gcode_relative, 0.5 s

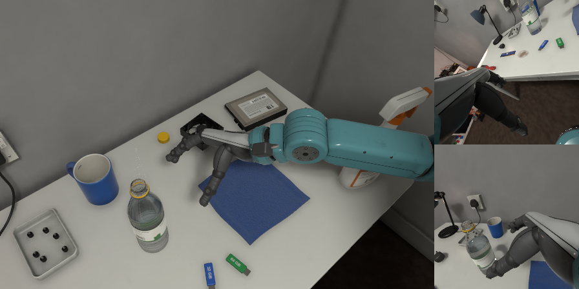R 496 -337 165, 59 48 -65, 63 -77 0, 96, tips 15 -10 124, 21 104 125, 4 104 125. L 283 -9 94, 0 0 -100, -100 0 0, 96, tips 15 12 123, 21 -106 124, 4 -106 125. Camera 426 2 679, 4 -63 -77, -100 -9 2

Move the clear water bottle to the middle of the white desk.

T1 G91 G1 X-1.1 Y-1.2 Z0.6
